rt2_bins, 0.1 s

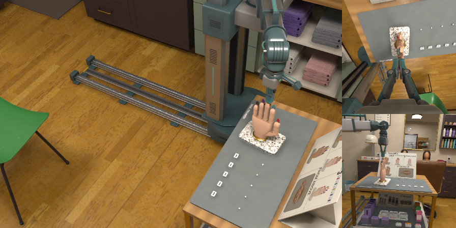R 333 -561 1031, 0 0 -100, -8 -100 0, 1. Base. Camera 652 -1618 2165, -40 53 -75, 84 53 -7

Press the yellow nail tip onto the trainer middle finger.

0 128 128 126 128 128 128 255 128 128 128
